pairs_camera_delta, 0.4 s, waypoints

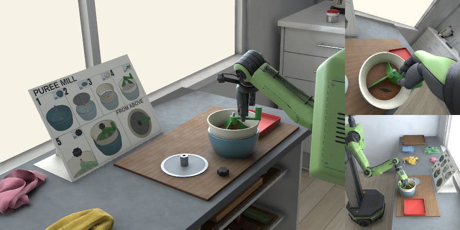R 219 1 1565, 5 92 40, 11 -40 91, 10, tips 15 32 124, 23 58 126, 5 57 125, -10 40 60. Base. Camera 764, -5 -92 -40

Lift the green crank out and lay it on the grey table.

position x=-1 y=-16 z=-7 rotation rx=+0.0 ry=+0.5 rz=+0.2 grip=-10 thumb thumb_x=+3 thumb_y=+27 thumb_z=-12 index index_x=-2 index_y=-16 index_z=-7 middle middle_x=+0 middle_y=-12 middle_z=-6 ring ring_x=+0 ring_y=+1 ring_z=-3 | base forward=+0 left=+0 turn_left=+0.0
